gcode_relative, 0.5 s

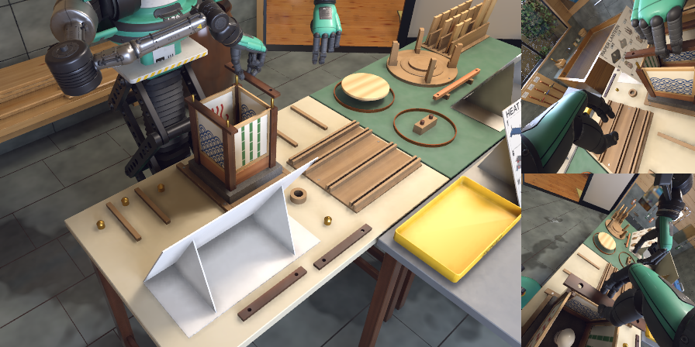R 366 56 314, 1 1 -100, 2 100 1, 17, tips 15 29 125, 25 60 126, 6 61 125, -10 43 56, -22 42 51. L 435 255 321, 0 0 -100, -76 65 0, 24, tips 15 -27 124, 24 -66 126, 6 -66 125, -10 -41 66, -22 -39 60. Base. Camera 1241 -667 980, -55 49 -67, 66 75 1

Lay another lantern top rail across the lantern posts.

T1 G91 G1 X-1.3 Y7.3 Z-13.3 A0.0 B0.0 C0.0 S2.2
T2 G91 G1 X0.0 Y0.0 Z0.0 A0.0 B0.0 C0.0 S23.0
